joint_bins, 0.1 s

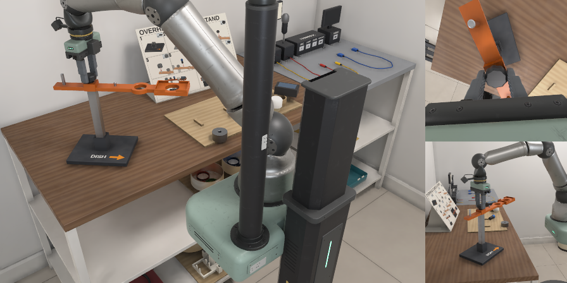R joints -39 35 -29 73 17 76 159, 592 218 283, 0 1 -100, 52 -85 0, 37. Torso joints 492. Base. Camera -552 616 809, 66 -50 -56, -61 -79 -1

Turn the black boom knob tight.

127 129 127 127 128 129 130 62 128 128 128 128
